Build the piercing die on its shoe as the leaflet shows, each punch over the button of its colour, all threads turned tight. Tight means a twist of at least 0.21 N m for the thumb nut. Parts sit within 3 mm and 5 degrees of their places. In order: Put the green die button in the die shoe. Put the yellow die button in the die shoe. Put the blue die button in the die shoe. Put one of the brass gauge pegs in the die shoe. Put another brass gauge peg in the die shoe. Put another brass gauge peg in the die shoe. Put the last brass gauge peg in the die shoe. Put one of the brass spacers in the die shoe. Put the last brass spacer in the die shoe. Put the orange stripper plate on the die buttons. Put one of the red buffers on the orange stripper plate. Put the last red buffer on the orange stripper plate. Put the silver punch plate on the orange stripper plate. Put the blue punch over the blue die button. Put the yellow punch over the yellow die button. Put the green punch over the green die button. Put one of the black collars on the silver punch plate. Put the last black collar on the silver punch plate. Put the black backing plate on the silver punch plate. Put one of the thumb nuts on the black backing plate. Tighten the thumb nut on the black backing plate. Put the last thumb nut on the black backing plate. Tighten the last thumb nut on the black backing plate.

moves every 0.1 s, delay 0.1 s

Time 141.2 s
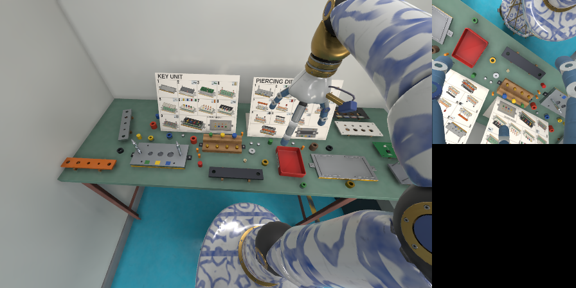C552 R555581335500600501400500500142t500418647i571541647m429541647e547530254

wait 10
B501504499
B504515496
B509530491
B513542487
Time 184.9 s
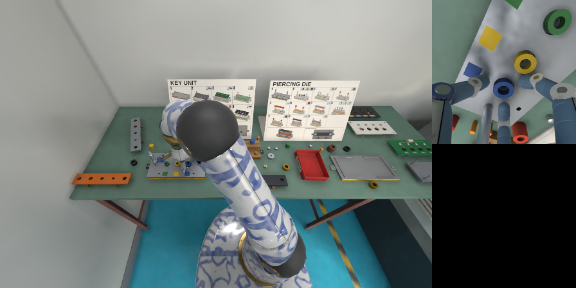C552 R468661350508600505497495600045t500469647i527515647m475515646e498547294

R500465500t500502500i498499500m501499500
R500456500t500506500i495497500m504498501
R501451500i494497499m504498500
R509455503499501500500t500503499m503498499
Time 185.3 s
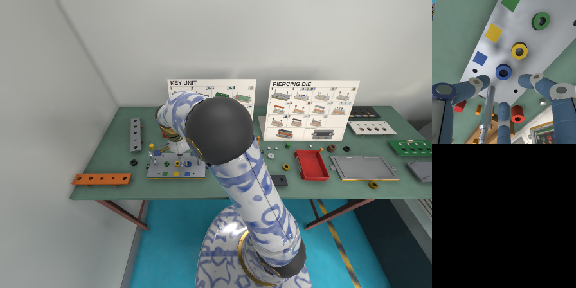C552 R467647350508600505497495600042t500471647i526515647m476514647e503542290

R520464507499502501500t500508497i489494496m510494496
R534480512499502502500t500501500i499499500m501500500
R544493516499502502500m498501501
R549504518498502502500i504502502
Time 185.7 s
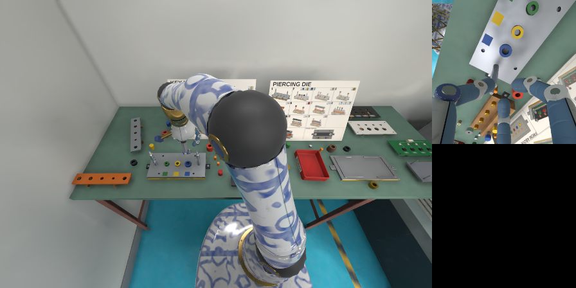C552 R475632352506600504499496600026t500478645i518510645m483510645e511537287

R549510518498502502500
R548515517499502502500
R547518516499502502500
R544524515499502502500
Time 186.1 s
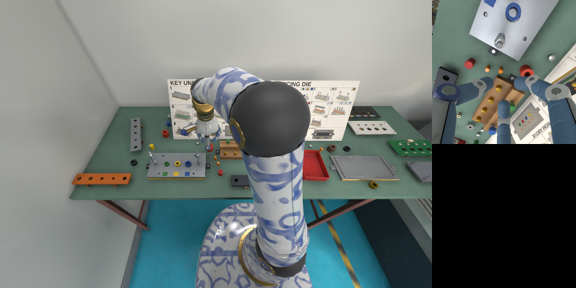C552 R495636360503600502502498600033t500475647i521512647m479512646e518537290

R540529514499502501500
R528533510499501501500
R514534504
R503528501
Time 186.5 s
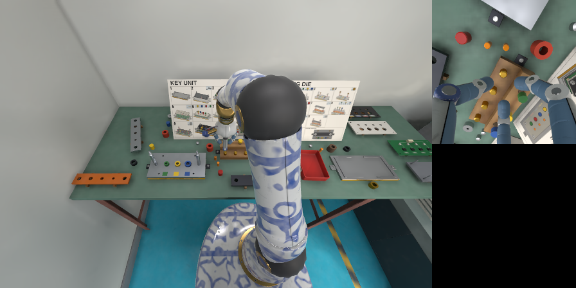C552 R511647365500600500504500600034t500475647i522512647m479512646e520539298

R500520500
R500511500
hold
hold
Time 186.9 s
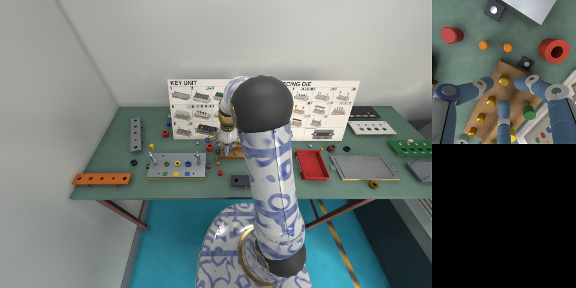C552 R512656365500600500504500600034t500475647i522512647m479512646e518542303

hold
R500500500
hold
R500504500e496502501
R500508500t500502500i498499500m501500500e495504504
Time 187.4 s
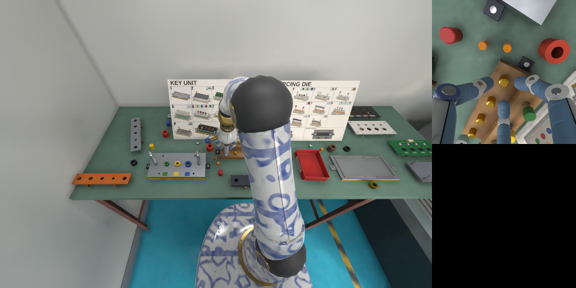C552 R512657366500600500504500600034t500475647i522512647m479512646e518542303

R500511500t500501500e496505506
R501512500t500505498i494497497m505497498
R501510500t500503500i497499500m502498500
R500507500t500503499i497498499m502498499
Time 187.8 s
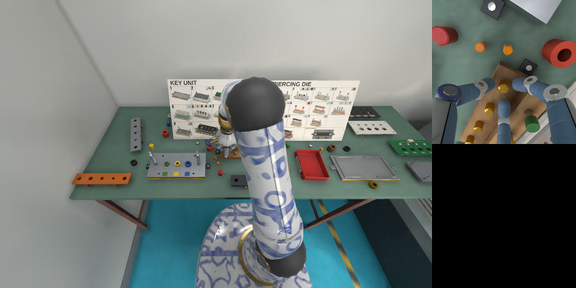C552 R512661366500600500504500600027t500478646i518510645m481511645e516544305

Rt500499501i502501501m499501501
R500501500t500501500i499499500m501500500
Rt500505499i494497498m506497498
Rt500503501i498499501m502499501
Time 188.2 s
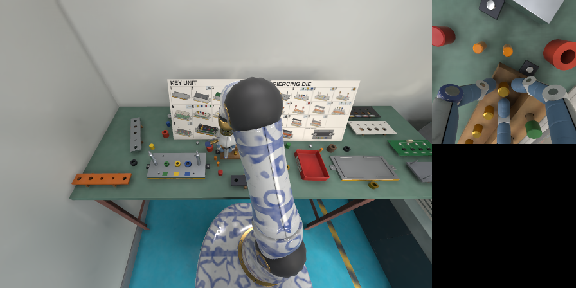C552 R512663366500600500504500600025t500480646i517510646m482511646e516545306

Rt500503501i498499501m502499501
Rt500503501i498499502m501499502
Rt500505500i496498500m504498500
Rt500506500i495497500m504497500
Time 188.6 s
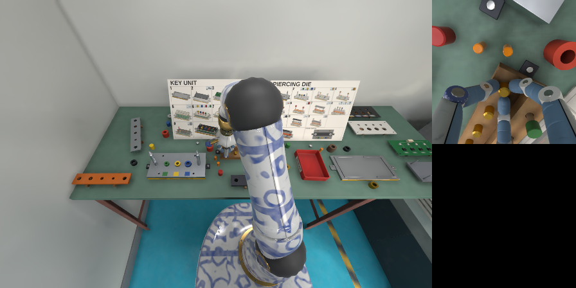C552 R512662366500600500504500600017t500484647i514508647m485509647e516545306

Rt500500499i499499500m505497500
R500501500m504498500
Rt500505498i495497498m503499499
Rt500511496i490494495m507496495
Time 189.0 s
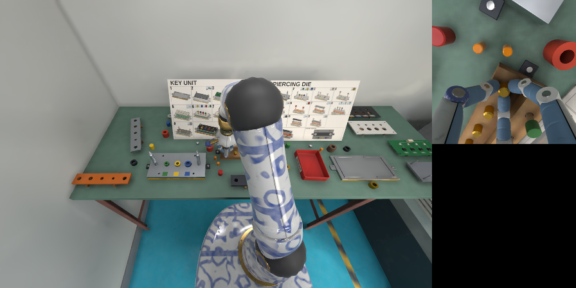C552 R512662366500600500504500600013t500484647i513508647m488506647e516545306

Rt500514495i485491492m512493492
Rt500513494i485490491m513492492
hold
hold
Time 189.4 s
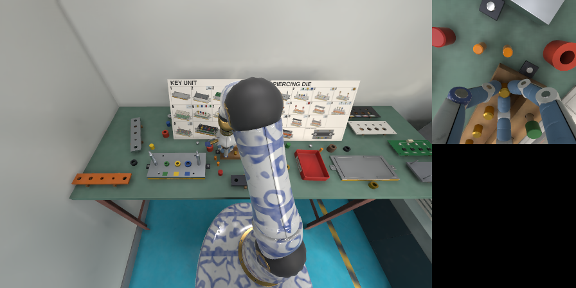C552 R512662366500600500504500600011t500487647i512508647m489506646e516545306

R501497500
R501491500
R500482500t500511495i488491493m510494494
R499472500t500509496i490492494m508495495
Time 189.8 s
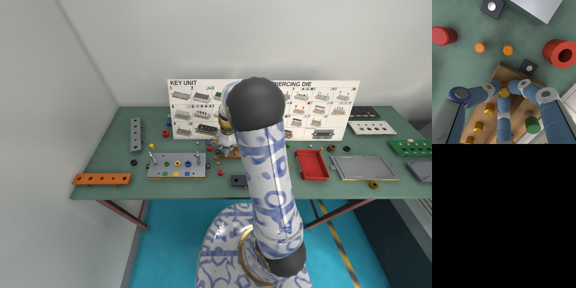C552 R512660365500600500504500600010t500487647i512508647m489506646e516544305

R495462500t500510496i489491494m509494495
R488456500500499500500t500511495i488491493m511493494
R473463499500498500500t500512494i486490491m512493492
R459475498499497500500i486489491m513492492
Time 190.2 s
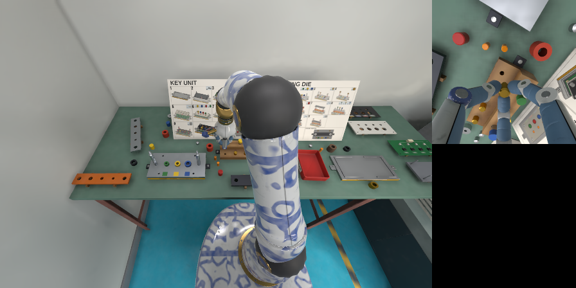C552 R509644366500600501503499600011t500487647i512508647m489506646e519539298

R450485498499496500500t500512494
R447489498500496500500
R447493498500496500500t500511495i488490493m510494494
R447495498500496500500t500510496i490491494m509495495
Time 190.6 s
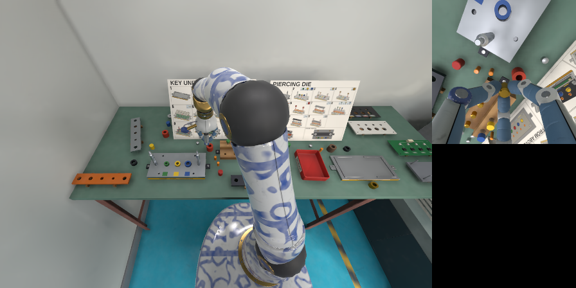C552 R488638365500600500498500600010t500487647i512508647m489506646e514540295

R447498498500496500500t500509496
R447500498500496501500
R446501498500496501500t500511495i489490493e473516505
R447501498501496501500
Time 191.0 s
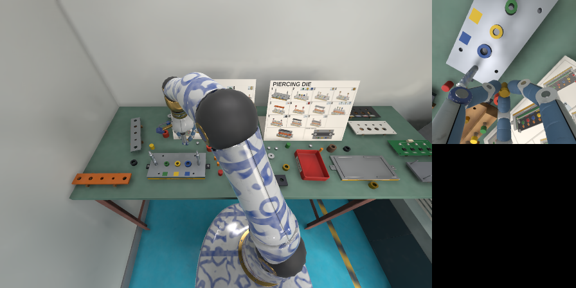C552 R466637364500600499492501600011t500487647i512508647m489506646e505545298

R447502497501496501500i488490492m510494494
R449506498500496501500t500512494i487489492m512493493
R455516498500496500500i486489491
R463526498500496500500
